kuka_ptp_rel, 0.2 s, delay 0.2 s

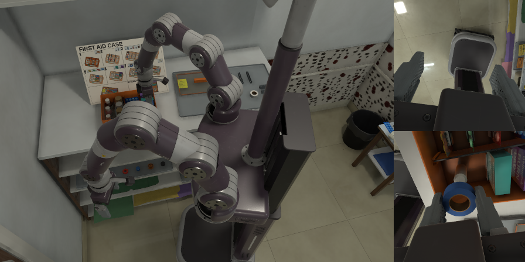R joints 29 34 36 84 5 28 -52, 405 -372 120, -1 5 -100, 33 -94 -5, 43. L joints -2 23 20 108 0 29 2, 414 178 215, 0 0 -100, 0 -100 0, 94. Torso joints 816. Base. Camera 93 567 1168, 5 -60 -80, -99 -11 2

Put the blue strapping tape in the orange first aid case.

R: PTP_REL {A1 0.16, A2 -0.32, A3 0.15, A4 0.34, A5 0.14, A6 -0.23, A7 -0.29}
R: GRIP(32.0)
L: PTP_REL {A1 -0.05, A2 -0.39, A3 0.10, A4 0.42, A5 -0.03, A6 -0.23, A7 0.08}
SET_base({forward 0.5, left 0.1, turn_left 0.01})
